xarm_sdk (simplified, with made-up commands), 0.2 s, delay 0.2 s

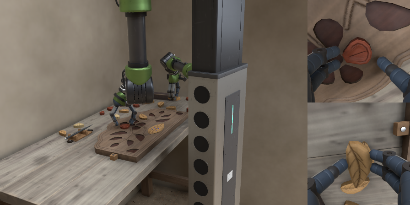R 374 -409 67, 0 0 -100, -16 99 0, 31, tips 0 -24 145, 12 24 146, -12 24 146. L 368 28 45, 1 -1 -100, 54 84 0, 55, tips 0 37 146, 12 -36 147, -12 -35 147. Base. Camera -628 1000 560, 61 -74 -29, -78 -63 -3
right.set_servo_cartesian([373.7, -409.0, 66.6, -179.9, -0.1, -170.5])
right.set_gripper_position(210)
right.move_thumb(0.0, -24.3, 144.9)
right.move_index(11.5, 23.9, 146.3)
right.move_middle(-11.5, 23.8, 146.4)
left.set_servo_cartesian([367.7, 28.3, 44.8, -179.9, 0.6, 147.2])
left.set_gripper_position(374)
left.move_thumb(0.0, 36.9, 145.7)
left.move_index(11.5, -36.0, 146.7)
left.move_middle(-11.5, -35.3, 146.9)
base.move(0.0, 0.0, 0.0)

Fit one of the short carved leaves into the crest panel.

right.set_servo_cartesian([363.2, -266.8, 86.0, -180.2, 0.3, -132.5])
right.set_gripper_position(109)
right.move_thumb(0.0, -16.4, 142.9)
right.move_index(11.5, 17.2, 144.4)
right.move_middle(-11.5, 18.1, 145.1)
left.set_servo_cartesian([442.6, 92.3, 78.1, -180.1, 0.1, 156.7])
left.set_gripper_position(356)
left.move_thumb(0.0, 35.3, 145.6)
left.move_index(11.5, -34.3, 146.6)
left.move_middle(-11.5, -35.3, 147.0)
